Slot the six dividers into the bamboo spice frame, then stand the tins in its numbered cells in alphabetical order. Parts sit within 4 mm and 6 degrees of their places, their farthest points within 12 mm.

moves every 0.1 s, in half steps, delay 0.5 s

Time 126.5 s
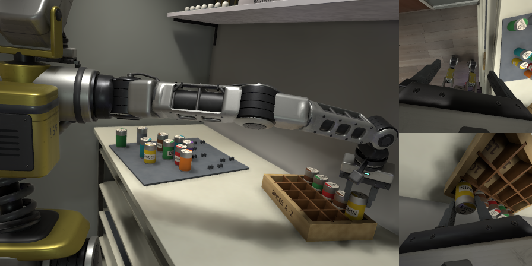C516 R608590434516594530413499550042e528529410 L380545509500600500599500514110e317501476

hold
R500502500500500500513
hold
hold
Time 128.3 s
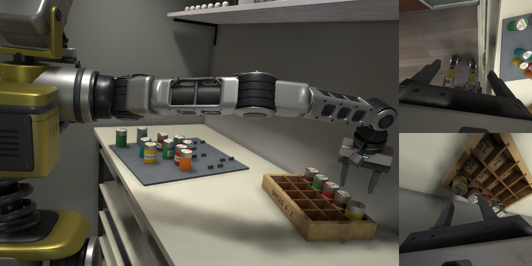C516 R602576438514595529410500544055e523516403 L380545509500600500599500514110e317501476

R392502578492466503500e495474511
R394502579492466503500e499478520
R394502579493466501500e504484527
R395502577493466501500e508488533
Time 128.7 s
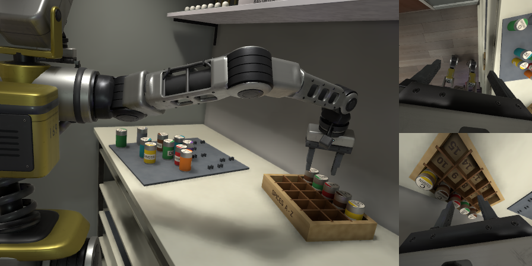C516 R584574452507596527403500525055e519508399 L380545509500600500599500514110e317501476

R395500577493466501500e513492542
R395500577494466499500e518500549
R396500578492466498500e522506558
R397500576492466498500e526516569
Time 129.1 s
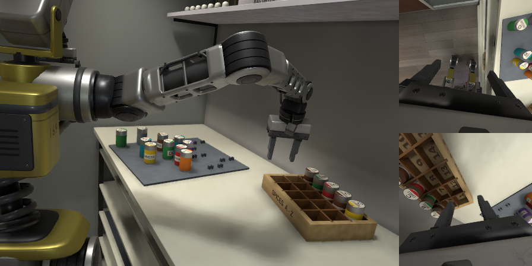C516 R557575471500598521400500496055e518501403 L380545509500600500599500514110e317501476

R396502578495466497500
R400502575495468497500
R408502568495470497500
R417502564495472497500
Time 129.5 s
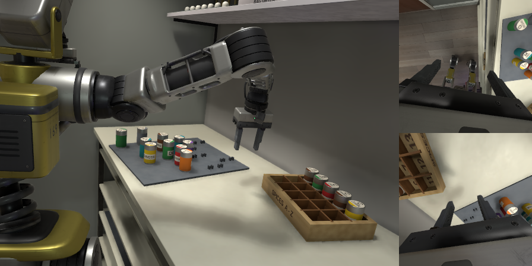C516 R537575486496599516403500474055e520500410 L380545509500600500599500514110e317501476

R435504550496478498500e518602576
R454504538498484499500e507630562
R463502529501488498500e495646564
R467504526501490498500e477632564
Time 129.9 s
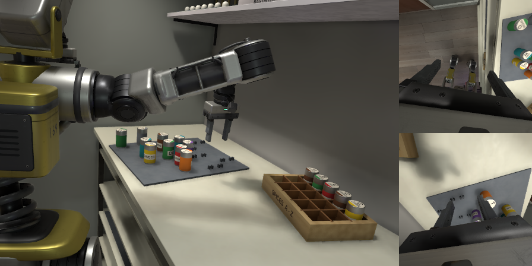C516 R511575504495600508415500448055e527509432 L380545509500600500599500514110e317501476

R459500533501486498500e466596572
R450510538496484498500e458568575
R431518553496478496500e450542587
R418526562496474496500e447518588
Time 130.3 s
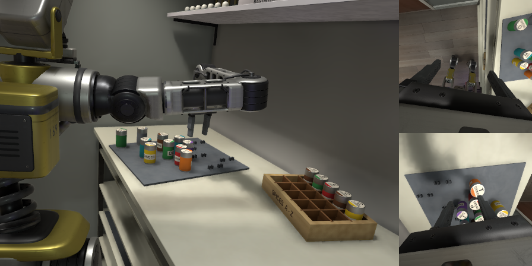C516 R499576513496600504423500436055e529528445 L380545509500600500599500514110e317501476

R428530555497476496500e457500568
R449532539499482497500e472494542
R472528520e488494519
R489520508500496500500e498498504
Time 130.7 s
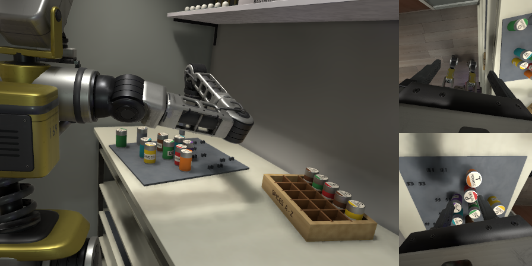C516 R489578521497600502431500428055e520553465 L380545509500600500599500514110e317501476

R496510503
hold
hold
hold
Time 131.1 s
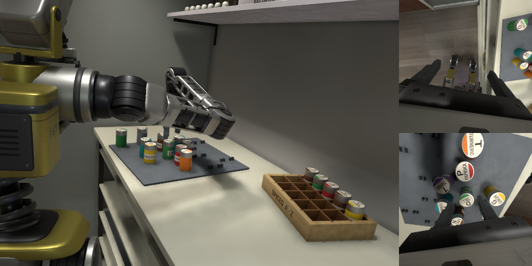C516 R475584532500600500443500418055e513552475 L380545509500600500599500514110e317501476

R502520501
R503542499502502501500
R503544499
R500534500
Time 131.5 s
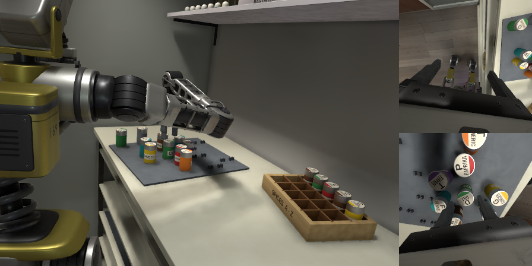C516 R474586533500600500444500417055e513552476 L380545509500600500599500514110e317501476

R500520500
hold
hold
hold
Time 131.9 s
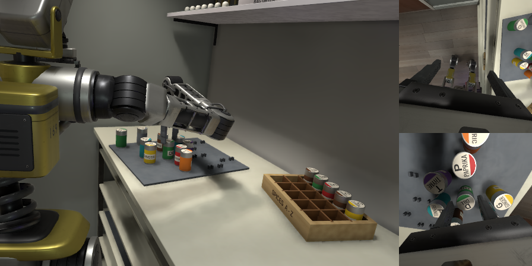C516 R474593533500600501443500418055e514554474 L380545509500600500599500514110e317501476

R500500500500500500483
hold
hold
hold
R500490500
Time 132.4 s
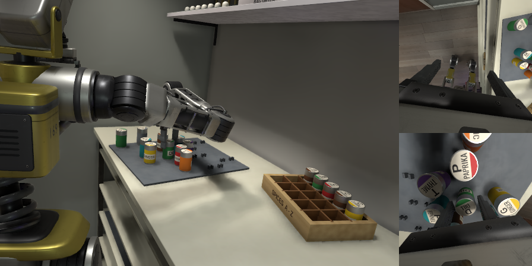C516 R474595533500600501443500418055e514555473 L380545509500600500599500514110e317501476

R500472500498500499494
R500442500
R500408500e498466517
R517400493500482500500
R549416478500452500500
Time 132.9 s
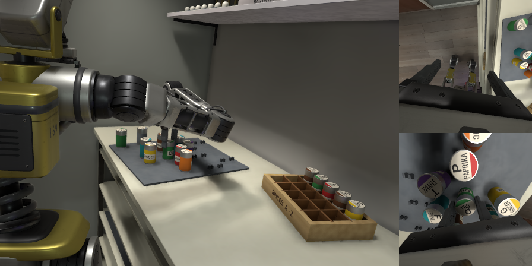C516 R474595532500600500443500418043e514555473 L380545509500600500599500514110e317501476

R577444467500428500500
R589470460500416500500
R592490459500412500500
R594498460500410500500
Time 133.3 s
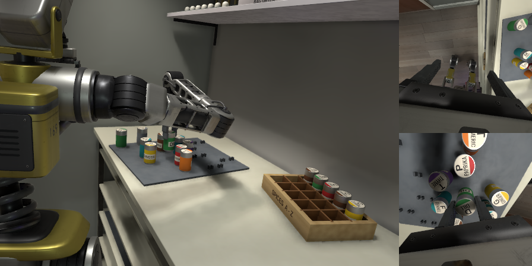C516 R475580532500600500445500417042e514548476 L380545509500600500599500514110e317501476

R594500460500408500500
R594500460500408500500
R594498460500408500500
R594498460498408499500
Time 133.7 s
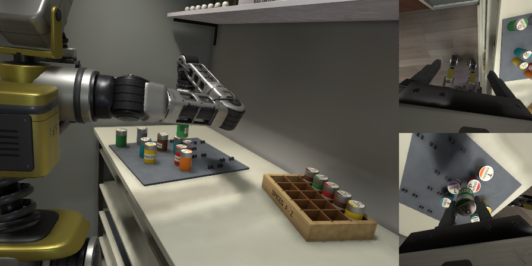C516 R492570525500600501497501400042e523541463 L380545509500600500599500514110e317501476

R593500457501408498500
R593500457500408500500
R594498460500408500500
R594500460500408500500e500486469
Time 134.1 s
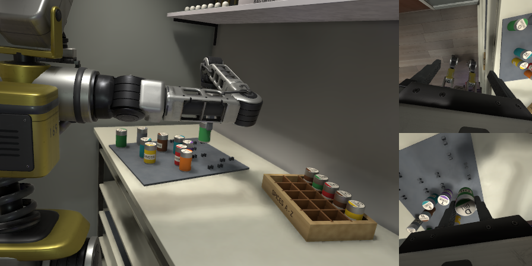C516 R512570516499600500561501421042e529532446 L380545509500600500599500514110e317501476

R594500460500408500500
R594500460501408498500
R595500458499408497500
R594500460499406497500
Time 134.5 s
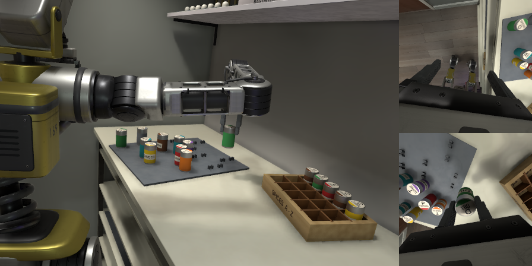C516 R533569507499600500597501478042e530523434 L380545509500600500599500514110e317501476

R594502460500408500500
R591504461500410500500
R580504464498418499500
R568504471499432497500
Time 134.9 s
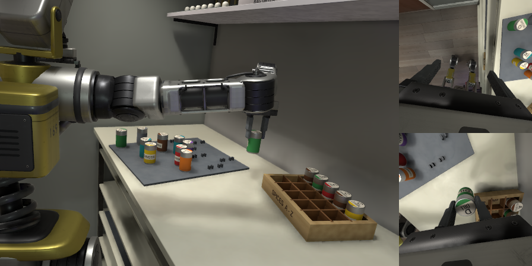C516 R554570498499600500589501545042e530522430 L380545509500600500599500514110e317501476

R550504480501450498500
R530506488500468500500
R514506494498482499500
R505502498
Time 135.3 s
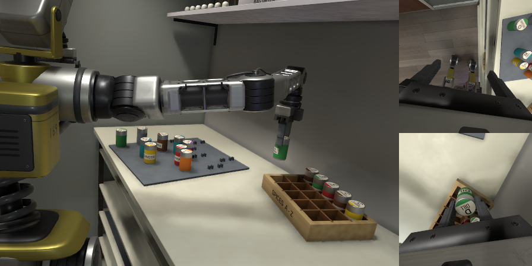C516 R574570489499600500542501591042e530523433 L380545509500600500599500514110e317501476

hold
hold
hold
R497518501
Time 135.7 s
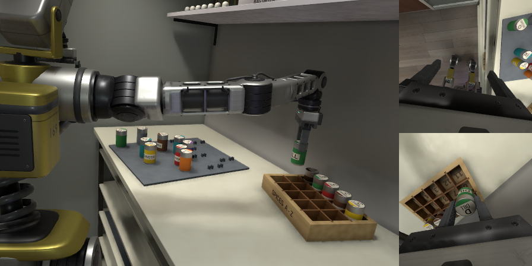C516 R584571485500600500511500599042e530526437 L380545509500600500599500514110e317501476

R497538501
R497556501
R499564502
R501562498
